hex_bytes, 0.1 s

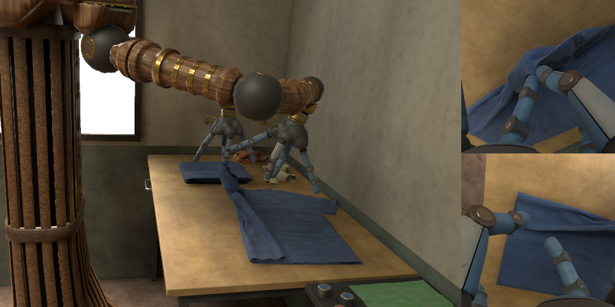R 155 405 1289, -34 94 -7, 35 19 92, 35, tips 0 -28 179, 146 0 157, 0 27 179, -146 0 157. L 11 490 1715, 0 100 0, -22 0 97, 0, tips 0 10 182, 121 0 175, 0 -8 183, -121 0 175. Base. Camera 1484, 2 26 97, 100 -7 0

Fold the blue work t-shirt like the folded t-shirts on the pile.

800800800800800800D2680080080080080080080080080080080080088B81B83F800800800FF6800800800800800800800800800800800800800800800
